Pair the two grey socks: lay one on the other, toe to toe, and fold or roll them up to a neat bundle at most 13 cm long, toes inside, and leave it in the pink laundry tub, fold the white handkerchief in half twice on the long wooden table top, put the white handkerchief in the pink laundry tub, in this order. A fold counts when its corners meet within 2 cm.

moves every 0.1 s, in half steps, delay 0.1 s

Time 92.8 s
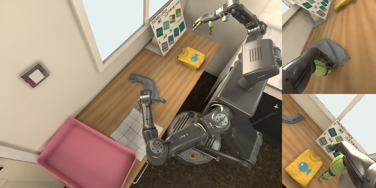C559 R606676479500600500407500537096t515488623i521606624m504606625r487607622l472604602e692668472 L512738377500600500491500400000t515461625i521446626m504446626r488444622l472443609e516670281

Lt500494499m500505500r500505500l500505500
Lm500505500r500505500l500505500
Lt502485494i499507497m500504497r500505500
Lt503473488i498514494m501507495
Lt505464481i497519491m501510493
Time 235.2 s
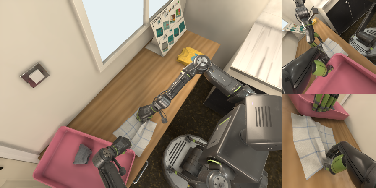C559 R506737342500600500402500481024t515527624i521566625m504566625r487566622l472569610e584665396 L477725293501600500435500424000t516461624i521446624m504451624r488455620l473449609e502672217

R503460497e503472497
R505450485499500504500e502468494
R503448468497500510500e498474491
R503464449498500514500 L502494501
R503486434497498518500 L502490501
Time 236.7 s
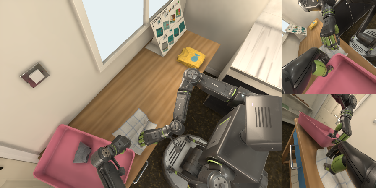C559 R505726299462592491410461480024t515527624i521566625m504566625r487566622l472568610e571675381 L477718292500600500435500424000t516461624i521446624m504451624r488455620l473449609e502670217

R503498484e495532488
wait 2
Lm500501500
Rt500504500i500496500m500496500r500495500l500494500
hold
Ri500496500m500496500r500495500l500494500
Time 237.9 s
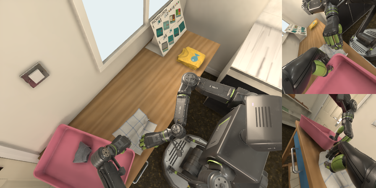C559 R505726296459591490411458480010t516534624i521558625m504558625r487556622l472557609e570682379 L477718292500600500435500424000t516461624i521446624m504451625r488455620l473449609e502670217

Rt499504500i500495500m500495500
Rt500504500i500495500m500495500
Rt500504500i500496500
Rt500504500
R500498500501498502500t500504500
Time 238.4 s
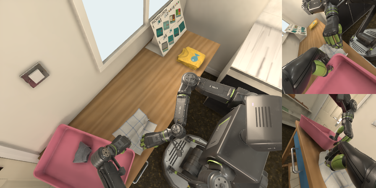C559 R505726296459591490411458480000t515539624i521552626m504551625r487551622l472553609e570682379 L477718292500600500435500424000t516461624i521446624m504451625r488455620l473449609e502670217

R487498500501496504500t500503499i500497499e502516501
R475498501499494504500t502514495i499491497m500496498e504536499
R468500501499492504500t502518493i499489496m500495498e506542500
R466500501498492506500t501508497i500494498m500498499e506542495
R468506501498492506500t501501500i500497499m499500500e506544493
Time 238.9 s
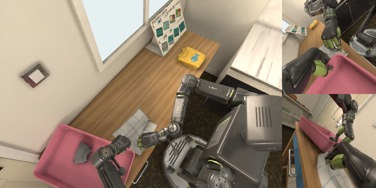C559 R500726296458590489413456476000t515543624i520551626m504549625r487550622l472553609e571688379 L477718292500600500435500424000t516461624i521446624m504451625r488455620l473449609e502670217

R475516501499494504500m500500499e507546492
R485526502t501502499i500497499e507540492
R494532500499498502500m501500500e509544490
R498532499e514550489
R499532502m500499500e511540491
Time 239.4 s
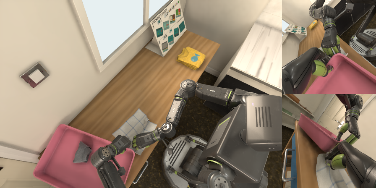C559 R493732296456589486416454472000t515541624i521551626m504550624r487550622l472553609e573699377 L477718292500600500435500424000t516461624i521446624m504451625r488455620l473449609e502670217

R499528502t501509497i499493497m500497499r500496500l500496500e507526492
R500524500t503522491i498486494m500493497e504516493
R502512501t505533482i498480490m501490495e501508496
Rt505532482i498480490e499502498
R502498501
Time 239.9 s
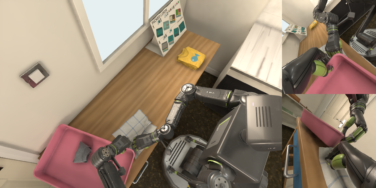C559 R492740296456589486416454472000t514545623i520551626m505548625r487547622l472549609e575706375 L477718292500600500435500424000t516461624i521446624m504451625r488455620l473449609e502670217

hold
hold
hold
R502502501
R502506501
R504510501
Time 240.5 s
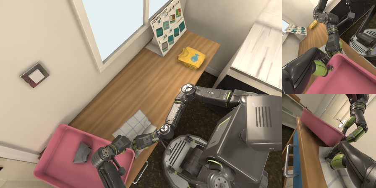C559 R492740296456588486416453472000t516546622i522551626m508549625r487547622l472549609e575707375 L477718292500600500435500424000t516461624i521446624m504451625r488455620l473449609e502670217

R502514501t504529484
R502514501
L502496501
L502494501
L502490501
L502488501
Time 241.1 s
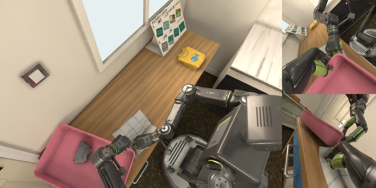C559 R492740296455588486416453472000t516547622i522552626m508549625r487547622l472549609e575707375 L478718293500600500435500424000t516461624i521446624m504451625r488455620l473449609e502670217

L500490500
L500490500
L502488501
L502486501
L504486501
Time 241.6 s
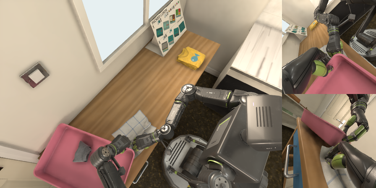C559 R492740296455588485416453472000t516547622i522552626m508550626r487547622l472549609e575707375 L477717293500600500435500424000t516461624i521446624m504451625r488455620l473449609e502669217

L502486501
L502486499
R503514503501502498500
R503514503
hold
